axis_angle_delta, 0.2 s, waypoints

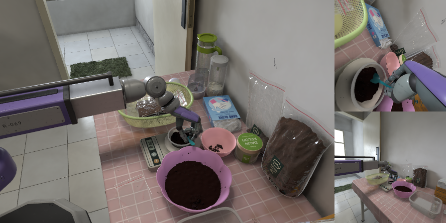R 490 -555 85, -36 -25 -90, 64 -77 -4, 4, tips 14 39 123, 22 57 122, 4 59 120, -9 31 78, -18 32 70. Camera -72 -754 727, 67 34 -66, 45 -89 0

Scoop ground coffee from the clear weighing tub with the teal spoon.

position: 0.5 0.5 -0.2; rotation: 0.64 -0.77 0.00 6.7; gripper: 0.0; thumb: 0.0 1.0 -0.4; index: 0.0 -0.4 -0.1; middle: 0.0 -0.4 -0.2; ring: 0.0 0.0 -0.1; little: 0.0 0.0 0.0
